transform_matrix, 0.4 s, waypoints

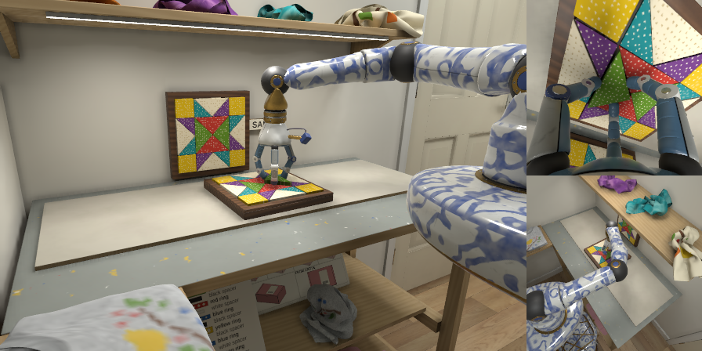R 562 216 55, 0 -1 -100, -2 100 -1, 43, tips 0 -30 147, 25 14 146, -26 14 146. Base. Camera -238 679 339, 84 -45 -29, -47 -88 2
matrix: -1.000 -0.017 0.004 0.562 -0.017 1.000 -0.010 0.216 -0.004 -0.010 -1.000 0.055; gripper: 0.043; thumb: 0.000 -0.030 0.147; index: 0.025 0.014 0.146; middle: -0.026 0.014 0.146
base: 0.000 0.000 0.000

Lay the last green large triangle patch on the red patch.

matrix: -1.000 -0.013 0.007 0.560 -0.013 1.000 -0.003 0.213 -0.007 -0.003 -1.000 0.055; gripper: 0.028; thumb: 0.000 -0.027 0.146; index: 0.021 0.012 0.146; middle: -0.022 0.012 0.145
